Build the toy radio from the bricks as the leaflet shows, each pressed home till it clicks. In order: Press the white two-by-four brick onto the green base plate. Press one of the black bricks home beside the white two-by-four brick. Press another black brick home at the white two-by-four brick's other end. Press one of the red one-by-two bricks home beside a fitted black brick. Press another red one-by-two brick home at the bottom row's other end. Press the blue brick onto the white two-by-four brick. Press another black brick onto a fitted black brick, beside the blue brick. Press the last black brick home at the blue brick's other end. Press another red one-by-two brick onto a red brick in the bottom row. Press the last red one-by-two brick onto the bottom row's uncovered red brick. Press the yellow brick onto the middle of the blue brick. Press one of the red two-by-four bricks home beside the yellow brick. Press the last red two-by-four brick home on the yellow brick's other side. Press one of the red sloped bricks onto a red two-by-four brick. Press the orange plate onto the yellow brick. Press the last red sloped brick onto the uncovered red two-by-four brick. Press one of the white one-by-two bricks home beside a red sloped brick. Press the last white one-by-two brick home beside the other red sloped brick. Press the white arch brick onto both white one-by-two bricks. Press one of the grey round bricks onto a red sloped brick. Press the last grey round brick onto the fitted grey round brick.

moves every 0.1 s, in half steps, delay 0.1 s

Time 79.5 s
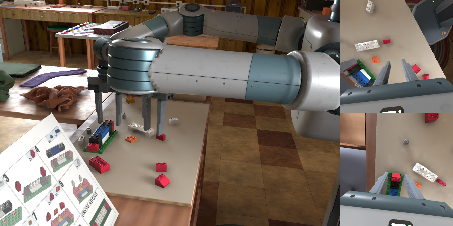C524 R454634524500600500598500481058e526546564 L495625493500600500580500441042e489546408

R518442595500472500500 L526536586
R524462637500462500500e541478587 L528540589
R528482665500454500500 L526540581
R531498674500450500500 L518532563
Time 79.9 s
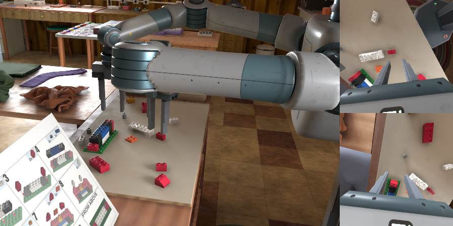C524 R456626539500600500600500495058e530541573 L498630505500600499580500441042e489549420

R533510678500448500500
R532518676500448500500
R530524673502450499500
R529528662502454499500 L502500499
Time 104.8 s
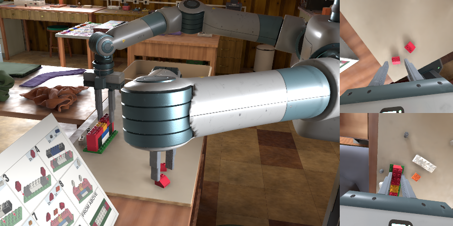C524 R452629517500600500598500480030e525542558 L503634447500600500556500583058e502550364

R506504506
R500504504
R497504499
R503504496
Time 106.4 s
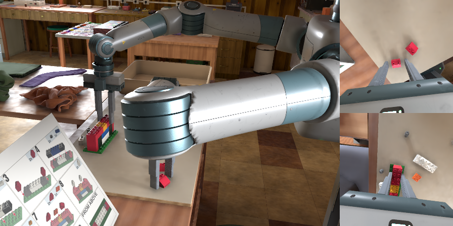C524 R452630516500600500598500480030e525543557 L502641447500600500556500583058e501554364

L503496501
hold
hold
R504500500500500500528 L503498501500500500460
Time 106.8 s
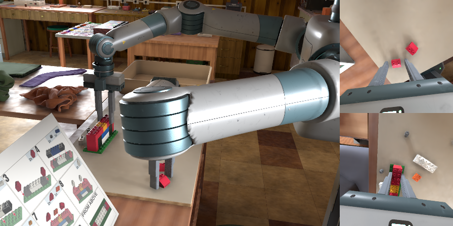C524 R452630516500600500598500480030e525543558 L503641447500600500556500583058e501554364

L503498501500500500460
L503498501500500500460
R503498501 L503498501500500500490
R503490501 L503498501500500500490
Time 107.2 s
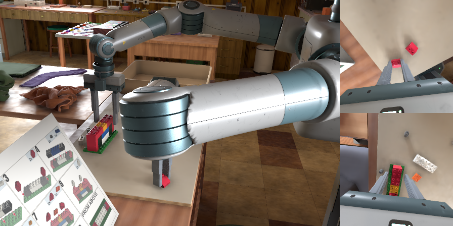C524 R452630516500600501598500480058e525543558 L503640447500600500556500583030e502554364

R503478501 L503500501500500500490
R509462500500490500500 L499482503
R522448495500474500500 L495452507500504500500e498468508
R542448489500450500500 L470428525500518500500
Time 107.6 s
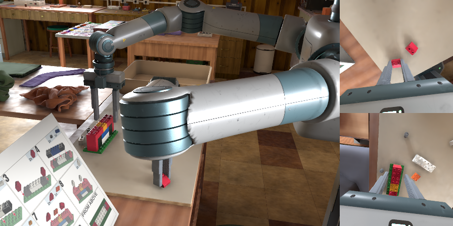C524 R453627516500600501598500482058e525542558 L502640447500600500556500583030e502554364

R563460482500422500500 L437420552500540500500
R579478478499400498500 L404426579500560500500
R586496474499388498500 L380434597500574500500
R584520475499392498500 L369444606501580502500e459474613
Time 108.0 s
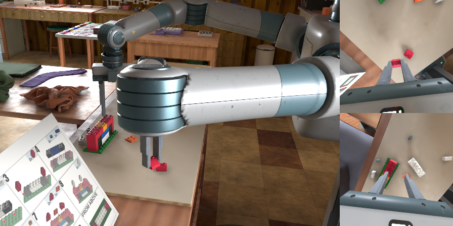C524 R463621513500600501596500530058e528535565 L490627456501600500576499565030e498546373

R573548476499406498500 L363450609501584502500e461480621
R562568480499424498500 L363456609502584504500e465484628
R549574485499440498500 L365464608502584504500
R535560490500458500500 L369476603502580504500
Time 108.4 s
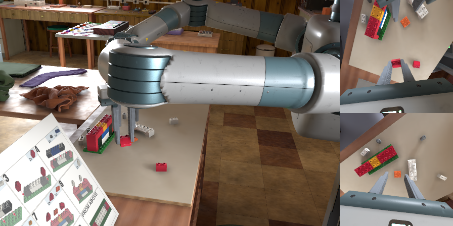C524 R472628510500600500575500566058e529538569 L472621471502600500595498532030e493543387

R519536494 L381488595502574504500
L398498581500564504500
R504504500 L416504568500554504500
L440510549500540504500
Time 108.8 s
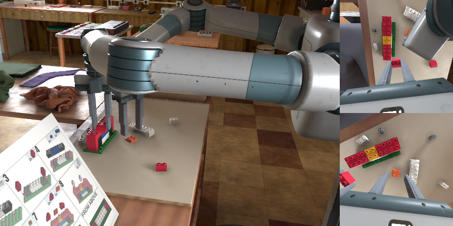C524 R475634509500600500565500576058e529542570 L453619485501600500600499494030e490545406

L463516529
L482516512
L495512503
hold
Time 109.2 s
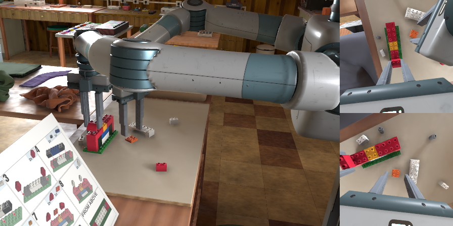C524 R475634509500600500565500576058e529542570 L447621490500600500598500480030e489547416

hold
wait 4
R502498499
R501498497 L504498498
hold
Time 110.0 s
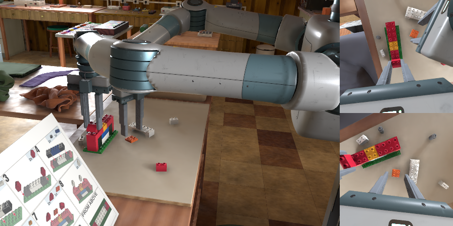C524 R475634509500600500565500576058e529542570 L447622490500600500598500480030e489548416

hold
hold
hold
L500512500e500504512
L498522501
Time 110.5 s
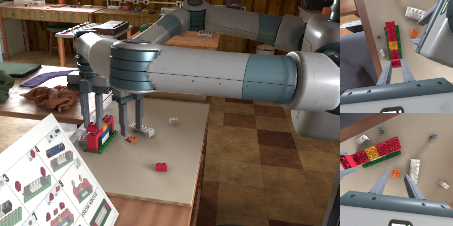C524 R475634508500600500565500576058e529542570 L447622490500600500598500480030e489548416

L497520504
L497506506
L497504499
L501502493
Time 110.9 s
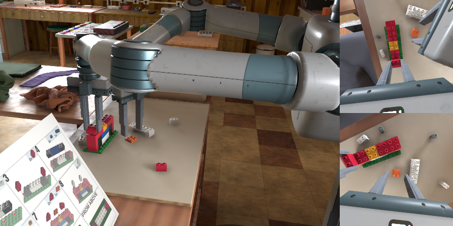C524 R475634508500600500565500576058e529542570 L446623490500600500598500480030e489548417

L504502495
L509504500500500500500
L504504503
R503500501 L497508504
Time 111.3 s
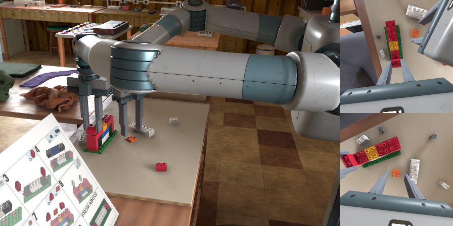C524 R475634509500600500565500576058e529542570 L446624490500600500598500480030e489548416

R502514499 L498524501
R500530500 L502540499
R499540498 L504544498
R499542498 L504536498
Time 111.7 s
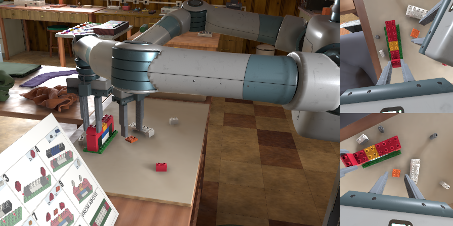C524 R476636508500600500565500576058e529543570 L446624490500600500598500480030e489549417

R498532501 L504520498
R498520501 L502506499
R498510501 L502502499
hold
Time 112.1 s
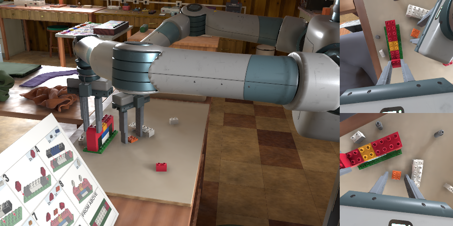C524 R475642508500600500565500576058e528547569 L446624490500600500598500480030e489549417

hold
hold
R502498499500500500460 L502502499500500500528
R502498499500500500460
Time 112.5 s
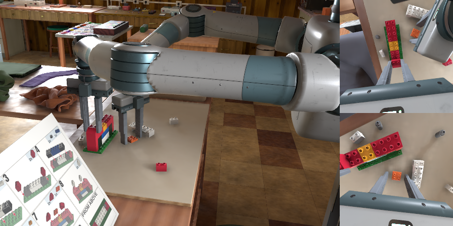C524 R475642508500600500565500576058e528547569 L446624490500600500598500480030e489549417

R502498499500500500460
R503498501500500500490
R503498501500500500490 L504490500
R503498501498500501490 L509466495
